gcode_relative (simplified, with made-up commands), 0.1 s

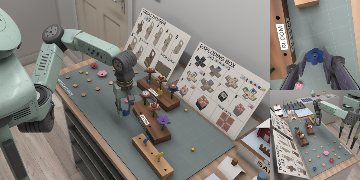R 560 -82 91, 0 0 -100, -97 26 0, 33. Base. Camera 78 -826 955, 44 62 -65, 82 -57 1

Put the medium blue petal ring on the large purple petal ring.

G91 G1 X12.1 Y-18.7 Z11.1 A0.1 B0.0 C0.5 S32.8
